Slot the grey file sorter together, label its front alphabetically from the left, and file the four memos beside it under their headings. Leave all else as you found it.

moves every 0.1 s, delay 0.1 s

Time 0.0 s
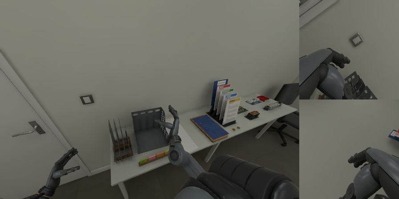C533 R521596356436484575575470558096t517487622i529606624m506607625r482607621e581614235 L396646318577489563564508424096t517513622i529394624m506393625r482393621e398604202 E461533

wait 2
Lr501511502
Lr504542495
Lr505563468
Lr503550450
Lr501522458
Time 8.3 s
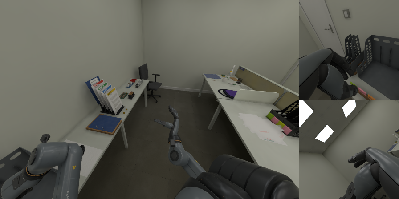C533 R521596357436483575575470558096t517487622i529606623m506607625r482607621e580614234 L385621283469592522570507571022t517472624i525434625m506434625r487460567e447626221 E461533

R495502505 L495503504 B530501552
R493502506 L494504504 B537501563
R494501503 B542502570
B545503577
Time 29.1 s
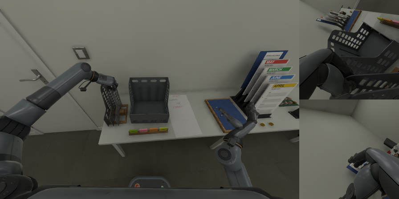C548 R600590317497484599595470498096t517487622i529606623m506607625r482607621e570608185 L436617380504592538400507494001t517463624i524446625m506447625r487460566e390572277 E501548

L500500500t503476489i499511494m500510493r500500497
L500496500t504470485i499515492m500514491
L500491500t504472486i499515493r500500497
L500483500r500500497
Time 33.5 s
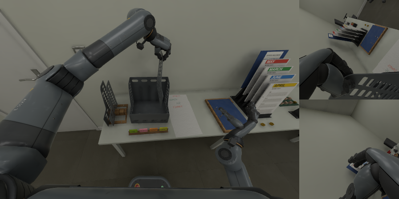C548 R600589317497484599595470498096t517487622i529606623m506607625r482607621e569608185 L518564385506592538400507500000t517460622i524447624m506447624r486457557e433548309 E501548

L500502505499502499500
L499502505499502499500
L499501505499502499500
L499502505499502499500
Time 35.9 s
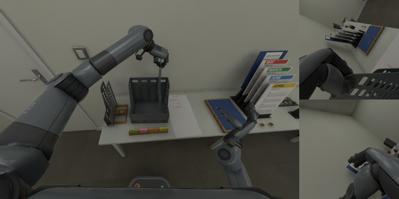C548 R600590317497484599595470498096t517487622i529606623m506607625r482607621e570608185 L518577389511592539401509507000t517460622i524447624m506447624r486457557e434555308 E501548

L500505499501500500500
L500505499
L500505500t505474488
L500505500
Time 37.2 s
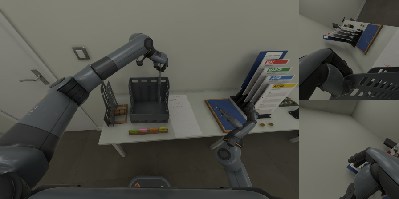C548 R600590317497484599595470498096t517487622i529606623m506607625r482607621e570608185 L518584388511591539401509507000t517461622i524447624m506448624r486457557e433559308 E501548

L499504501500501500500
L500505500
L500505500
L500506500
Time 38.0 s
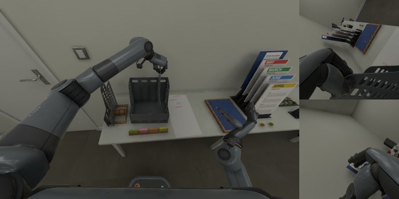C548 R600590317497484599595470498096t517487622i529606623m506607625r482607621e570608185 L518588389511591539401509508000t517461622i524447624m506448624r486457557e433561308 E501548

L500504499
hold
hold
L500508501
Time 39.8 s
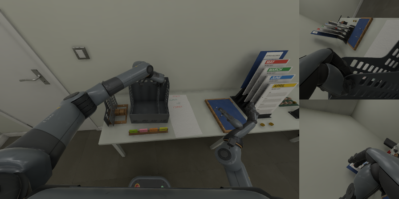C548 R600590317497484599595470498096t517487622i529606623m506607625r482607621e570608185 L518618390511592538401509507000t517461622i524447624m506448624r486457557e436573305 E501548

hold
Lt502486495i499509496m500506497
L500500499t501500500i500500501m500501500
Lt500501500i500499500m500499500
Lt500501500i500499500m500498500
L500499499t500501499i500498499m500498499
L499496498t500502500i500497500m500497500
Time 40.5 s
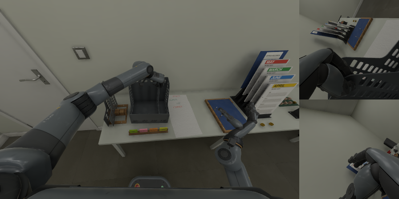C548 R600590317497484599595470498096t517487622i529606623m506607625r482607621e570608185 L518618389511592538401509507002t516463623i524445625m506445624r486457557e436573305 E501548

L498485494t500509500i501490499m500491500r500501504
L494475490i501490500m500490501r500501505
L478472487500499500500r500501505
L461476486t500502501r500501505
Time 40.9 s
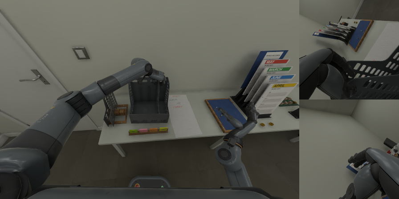C548 R600590317497484599595470498096t517487622i529606623m506607625r482607621e569608185 L516611386511592538401509507019t516471623i525436624m506436624r487458561e431571304 E501548

L449481488499498500500r500501504e454492485
L442485489499498501500m500499500r500501503
L440487489500498501500r500501502
L440489489500498500500
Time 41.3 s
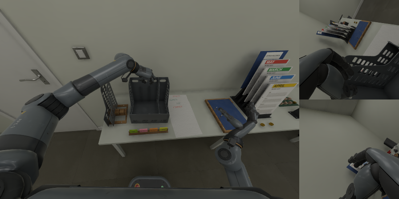C548 R600590317497484599595470498096t517487622i529606623m506607625r482607621e570608185 L494603381509592539400508504022t516472624i525434624m506434625r487459566e413569298 E501548

L439492491499497500500
L438496492499497501500
L438500493499498501500
L439503494499498501500e475492475
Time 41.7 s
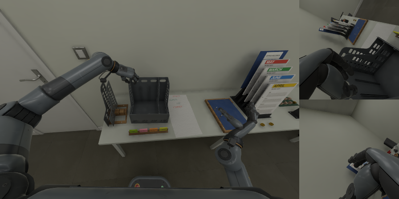C548 R600590317497484599595470498096t517487622i529606623m506607625r482607621e570608185 L468600377507592539400508500022t516472624i525434624m506434625r487460566e397567287 E501548

L439506496499498500500e478492475
L439509497500497500500
L439511497500497501500
L442510497
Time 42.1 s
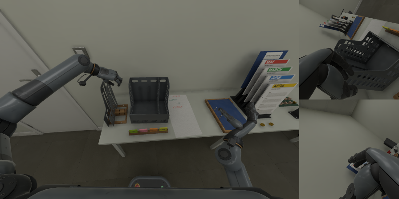C548 R600590317497484599595470498096t517487622i529606623m506607625r482607621e570608185 L442603375505592539400508496022t516472624i525434624m506434625r487460566e387564276 E501548

L457507498500499501500
L474505499
L488502499499499500500
hold
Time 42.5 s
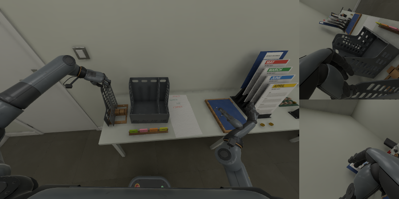C548 R600590317497484599595470498096t517487622i529606623m506607625r482607621e570608185 L425606374504592539400507495022t516472624i525434624m506434625r487460566e384564270 E501548

hold
hold
L502513507t501496500i500502500m500503500
L504524512t501494500i500504500m500505500
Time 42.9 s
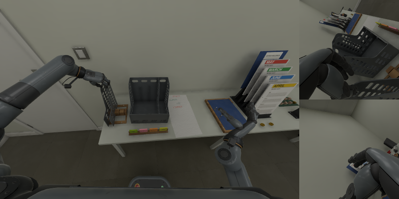C548 R600590317497484599595470498096t517487622i529606623m506607625r482607621e570608185 L425606374504592539400507494022t516472624i525434624m506434625r487460566e384564270 E501548

L504525512m500505500e509510511
L501518509t500495500i500504500m500506500e506505507
L500511505t500495500i500504500m500506500
L500505502t500495500i500504500m500506500
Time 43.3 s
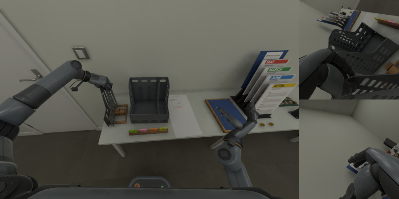C548 R600590317497484599595470498096t517487622i529606623m506607625r482607621e570608184 L426616378504592538400507494009t517465624i525439624m506441625r487460566e387568274 E501548

L500502500t500495500i500504500m500506500
Lt500495500i500505500m500505500
Lt500500499i500505500m500501499
Li500505500
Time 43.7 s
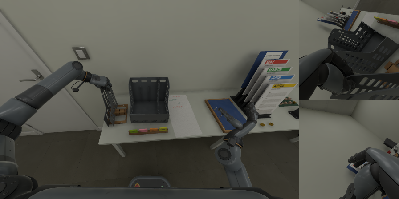C548 R600590317497484599595470498096t517487622i529606623m506607625r482607621e570608185 L426616379504592539400507494000t517462624i524444625m506445626r487460566e388569275 E501548

Lt501491497i500502499m500506497
L500500500t502478493i500507497m500511496r500500498
L500496500t504468486i499512494m500515493r500500497
L500491500t505467484i499514493m500517491r500500497
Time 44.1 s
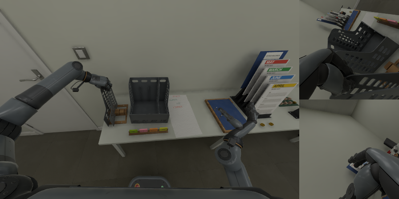C548 R600590317497484599595470498096t517487622i529606623m506607625r482607621e570608185 L426617379504592538400507494000t516460624i524446625m506446625r487460565e388569275 E501548

L501484500i499515493m500518490r500500497
L501478500r500500497
L500472500r500500497
L500468499
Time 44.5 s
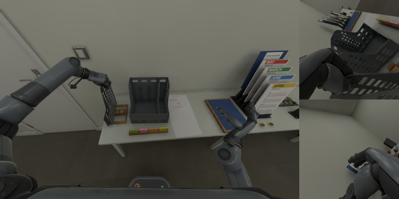C548 R600590317497484599595470498096t517487622i529606623m506607625r482607621e570608185 L426609379504592539400507494000t516459623i524446624m506446625r487460561e387567275 E501548

L504463492r500500497
L507458483500501500500e489480488
L510455474500502500500e487477484
L513456468500502500500r500499499e487477481
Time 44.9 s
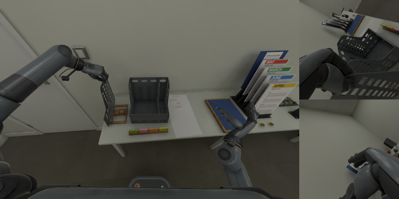C548 R600590317497484599595470498096t517487622i529606623m506607625r482607621e570608185 L428593374504592539400507495000t516459623i524446624m506447625r487460558e384560272 E501548

L515457466499502500500e489477481
L516458466499502500500e490477482
L519459468500502500500r500499499e493478483
L525462471500502500500e496481488
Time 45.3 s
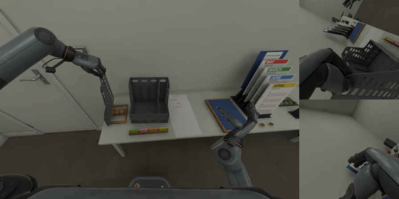C548 R600590317497484599595470498096t517487622i529606623m506607625r482607621e570608185 L435574360505592539400506498000t516459623i524446624m506447625r487459557e379550264 E501548

L536471479e501489501
L547481487499501499500e505499513
L554491495499501499500e510507525
L556496501e514508531
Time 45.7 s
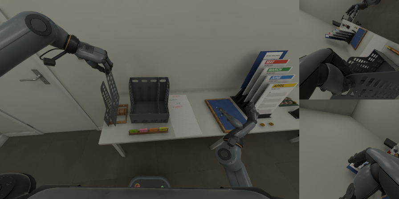C548 R600590317497484599595470498096t517487622i529606623m506607625r482607621e570608185 L451563352506592539400506500000t516459623i524446624m506447625r487458557e379545264 E501548

L557499505e519509536
L555499509e524508539
L553500517e531507542
L550502525e535506541
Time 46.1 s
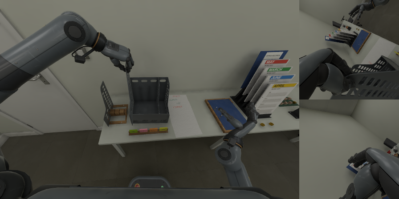C548 R600590317497484599595470498096t517487622i529606623m506607625r482607621e570608185 L475563355506592538400506500000t516459623i524446624m506447625r487458557e387548279 E501548

L547503531e539504539
L544504534e541502535
L535503537e538500528
L525502538
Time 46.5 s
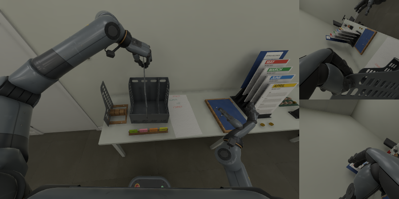C548 R600590317497484599595470498096t517487622i529606623m506607625r482607621e569608185 L495564368506593537400506500000t517459623i524445624m506447625r487458557e403550295 E501548

L512501536
L502501531
L497501522
L497500513
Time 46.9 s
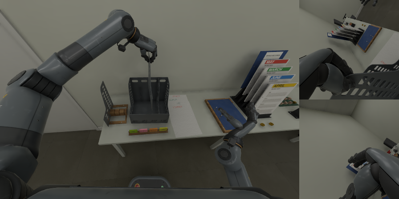C548 R600590317497484599595470498096t517487622i529606623m506607625r482607621e569608185 L500565382506592538400506500000t517459623i524445624m506447625r487458557e417549303 E501548

L498499506
L500499501501500500500
hold
hold
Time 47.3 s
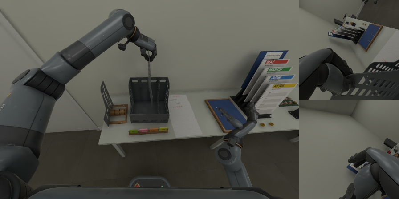C548 R600590317497484599595470498096t517487622i529606623m506607625r482607621e570608185 L500564384506592538400507500000t517459623i524445624m506447625r487458557e419549304 E501548

hold
L499501501500501500500
L499501503500502500500
L499501505500503500500
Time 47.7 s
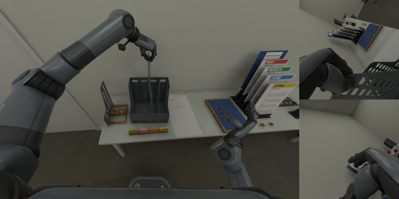C548 R600590317497484599595470498096t517487622i529606623m506607625r482607621e570608185 L500565384506592539400507501000t517459623i524445624m506447625r487458557e419549304 E501548

L500501506500503501500
L500502505500503501500
L500502505500503500500
L499502505500503500500
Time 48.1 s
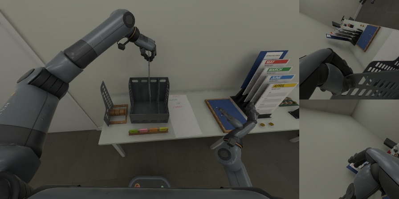C548 R600590317497484599595470498096t517487622i529606623m506607625r482607621e570608185 L500566387507592538400506506000t517459623i524445624m506447625r487458557e421549305 E501548

L499503504
L500504501501501500500
L500505500502500500500
L500505500t505469485i499516492m500516491r500499500
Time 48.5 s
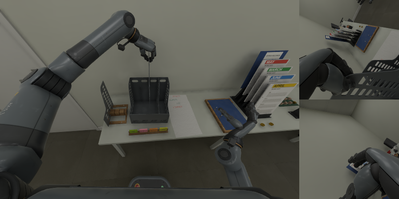C548 R600590317497484599595470498096t517487622i529606623m506607625r482607621e570608185 L500567388508592539401506508000t517459623i524445624m506447625r487458557e423549306 E501548

L500506500501500500500
L500506499
L500506499501500500500
L500505500
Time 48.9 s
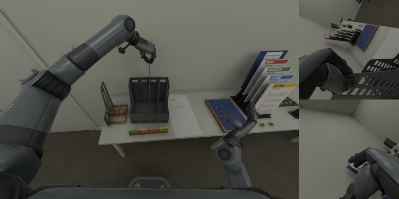C548 R600590317497484599595470498096t517487622i529606623m506607625r482607621e570608185 L500570388508591540400505508000t517459623i524445624m506447625r486457557e422551305 E501548

L499505500
L500505499
L500506499501500500500
L500506500
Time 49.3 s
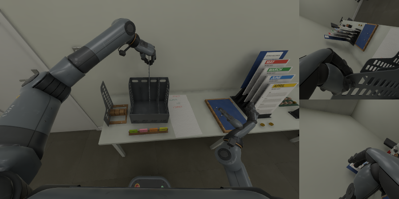C548 R600590317497484599595470498096t517487622i529606623m506607625r482607621e570608185 L500572388508591541400505508000t517459623i524445624m506447625r486457557e421553305 E501548

L500505500
L500504500
L500505500
L500506500
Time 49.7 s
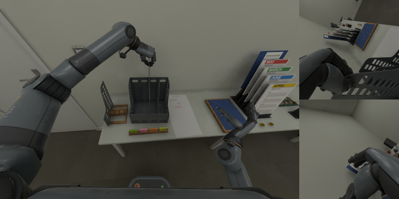C548 R600590317497484599595470498096t517487622i529606623m506607625r482607621e570608185 L500575388508591541400505508000t517459623i524445624m506447625r486457557e421554305 E501548

L500506500
L500505500
L500505499
L500505499
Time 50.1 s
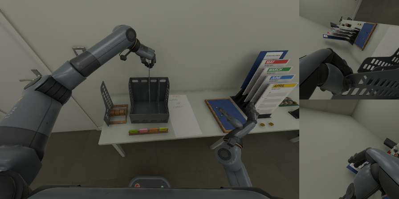C548 R600590317497484599595470498096t517487622i529606623m506607625r482607621e570608185 L500577388508591541400505508000t517459623i524445624m506447625r486457557e421555305 E501548

L499505500501500500500
L500505500
L500506500e498500499
L500506499
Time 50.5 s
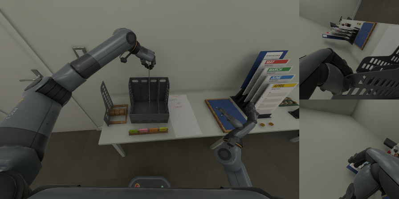C548 R600590317497484599595470498096t517487622i529606623m506607625r482607621e570608185 L500580388508590542400505508000t517459623i524445624m506447625r486457557e420557304 E501548

L500505499
L500506500
L500505500
L500504500
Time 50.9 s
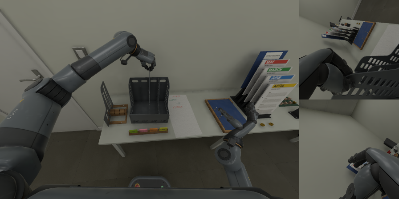C548 R600590317497484599595470498096t517487622i529606623m506607625r482607621e570608185 L500583388508590542400505508000t517459623i524445624m506447625r486457557e419557304 E501548

hold
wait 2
L500501500
L499503500
L499505500500501500500
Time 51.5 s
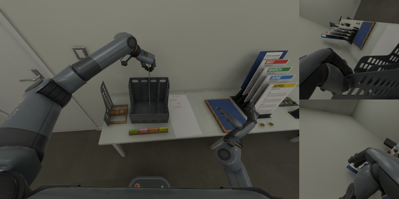C548 R600590317497484599595470498096t517487622i529606623m506607625r482607621e570608185 L500584388508590542400505508000t517459623i524445624m506447625r486457557e419558304 E501548

L499505500
L500505500
L500506500
L500506500
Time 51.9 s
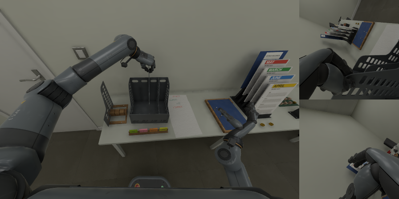C548 R600590317497484599595470498096t517487622i529606623m506607625r482607621e570608185 L499586388509590542401505509000t517459623i524445624m506447625r486457557e419559304 E501548

L500506500
L500505500
L500505500
hold
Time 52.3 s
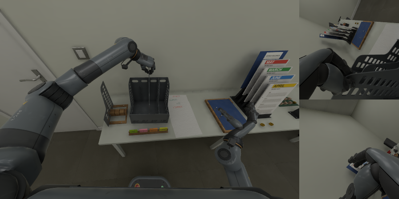C548 R600590317497484599595470498096t517487622i529606623m506607625r482607621e570608185 L499589389509590542401505509000t517459623i524445624m506447625r486457557e419560303 E501548

hold
hold
L500508500
L500518500
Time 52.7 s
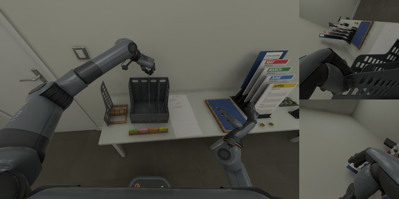C548 R600590317497484599595470498096t517487622i529606623m506607625r482607621e570608185 L499590389509590542401505509000t517459623i524445624m506447625r486457557e419561303 E501548

L500529499
L500536499
L500542500e501515497
L499542500
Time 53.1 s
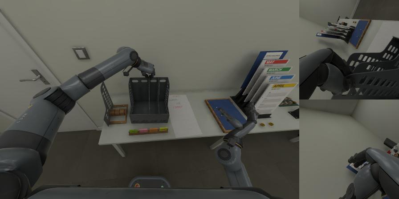C548 R600590317497484599595470498096t517487622i529606623m506607625r482607621e570608185 L499601388509590542401505509000t517459623i524445624m506447625r486457557e420566302 E501548

L499534500
L500522500
L500514499
L500509499
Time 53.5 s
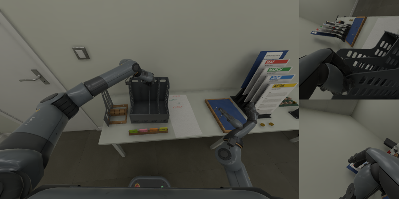C548 R600590317497484599595470498096t517487622i529606623m506607625r482607621e570608185 L499615389509590542401505509000t517459623i524445624m506447625r486457557e421571301 E501548

L500505500
L500502500
hold
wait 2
Lt503484494i499509496m500509495
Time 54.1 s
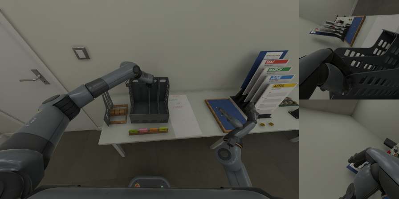C548 R600590317497484599595470498096t517487622i529606623m506607625r482607621e570608185 L499618389509590542401505509000t517459623i524445624m506447625r486457557e421572301 E501548

L500500498t501500500i500501500m500501500
Lt500501500i500499500m500499500
Lt500501500i500498500m500498500
Lt500501500i500498500m500498500
L500497499t500502500i500497500m500497500
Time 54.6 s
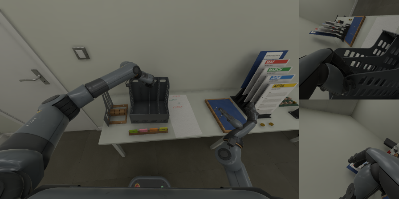C548 R600590317497484599595470498096t517487622i529606623m506607625r482607621e570608185 L499618388509590542401505509002t516462624i524443624m506445626r486457557e421572301 E501548

L499486494t500508499i501492500m500491499r500501504
L495476490t500510499i501490500m500490499r500501505
L482473487499500500500t500508500i501494500r500501505
L469475486499499500500r500501505
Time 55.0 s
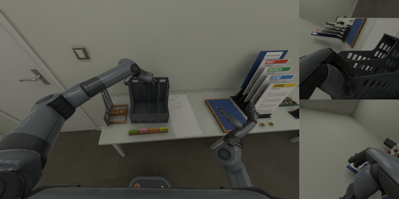C548 R600590317497484599595470498096t517487622i529606623m506607625r482607621e569608185 L498611385508590542401505509019t517470623i525434624m506435625r487458561e417571300 E501548

L457480487499498500500r500501505e464490481
L449485488499497499500e463490478
L445488489499497499500e465491476
L445489490499497500500e469491475
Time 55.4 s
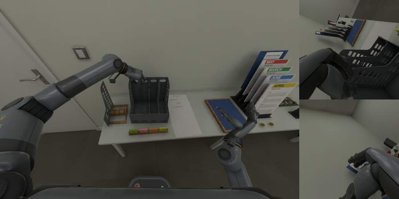C548 R600590317497484599595470498096t517487622i529606623m506607625r482607621e570608185 L479603380508591542400506506023t516473624i525434624m506434625r487459566e403567292 E501548

L445492491498497500500e473492475
L444495492498497500500e475491474
L444499493499498500500e479492477
L444502495499498500500e482493477
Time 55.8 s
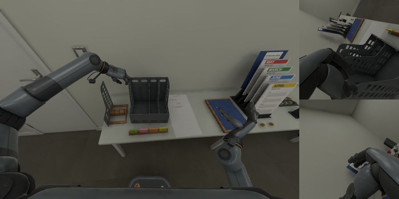C548 R600590317497484599595470498096t517487622i529606623m506607625r482607621e570608185 L455600376506591541400506501023t516473624i525434624m506434625r487459566e391563281 E501548

L443507496499497500500
L444509497499497500500
L445510497499497500500
L447510497498497500500
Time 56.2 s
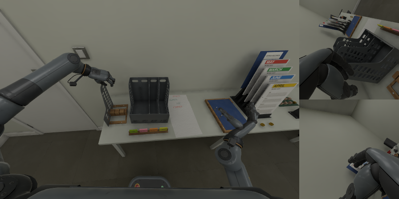C548 R600590317497484599595470498096t517487622i529606623m506607625r482607621e570608185 L431603374505592540400507497023t516473624i525434624m506434625r487459566e384561272 E501548

L460508498499498500500
L475505499
L489502499500499501500
hold
